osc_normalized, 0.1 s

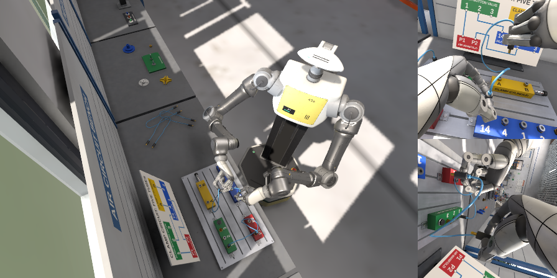R 694 -188 231, 85 -7 -52, 9 100 2, 1, tips 18 39 122, 20 63 123, 7 49 67, -11 47 60. L 620 -96 150, -19 -68 -71, -97 24 3, 0, tips 18 -41 122, 19 -65 124, 7 -48 67, -11 -47 60. Base. Camera 1115 -16 1406, -48 -26 -84, -48 87 0

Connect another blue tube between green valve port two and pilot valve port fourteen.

[0.000, 0.000, 0.000, 0.000, 0.000, 0.000, 1.00, 0.000, 0.000, 0.000, 0.000, 0.000, 0.000, 0.000, 0.000, 0.000, 0.000, 0.000, 0.000, -0.013, -0.023, -0.086, 0.005, 0.008, 0.026, 0.99, 0.000, 0.000, 0.000, 0.000, 0.000, 0.000, 0.000, 0.000, 0.000, 0.000, 0.000, 0.000, 0.000, 0.000, 0.000]
